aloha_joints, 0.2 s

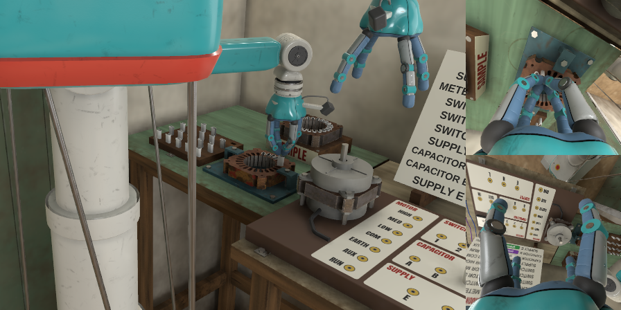R joints 82 22 -80 88 84 -82 -8, 419 -6 322, 0 0 -100, 0 100 0, 126, tips 0 -73 123, 72 0 123, 0 72 123, -72 0 123. L joints 14 9 2 79 9 -92 100, 418 328 78, 1 0 -100, 16 -99 0, 3, tips 0 8 124, 8 0 124, 0 -9 124, -9 0 124. Torso joints 681. Base. Camera -24 -689 534, 28 87 -40, 96 -28 6
[0.239, 0.152, 0.037, 1.383, 0.149, -1.612, 1.742, 0.02, 0.000, 0.008, 0.124, 0.008, 0.000, 0.124, 0.000, -0.009, 0.124, -0.009, 0.000, 0.124, 1.430, 0.376, -1.392, 1.534, 1.466, -1.435, -0.135, 1.00, 0.000, -0.073, 0.123, 0.072, 0.000, 0.123, 0.000, 0.072, 0.123, -0.072, 0.000, 0.123, 0.681, 0.000, 0.000, 0.000]

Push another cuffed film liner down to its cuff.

[0.240, 0.130, 0.062, 1.371, 0.122, -1.604, 1.817, 0.00, 0.000, 0.006, 0.123, 0.003, 0.000, 0.123, 0.000, -0.006, 0.122, -0.005, 0.000, 0.122, 1.430, 0.376, -1.392, 1.533, 1.466, -1.435, -0.135, 1.00, 0.000, -0.073, 0.123, 0.072, 0.000, 0.123, 0.000, 0.072, 0.123, -0.072, 0.000, 0.123, 0.681, 0.000, 0.000, 0.000]
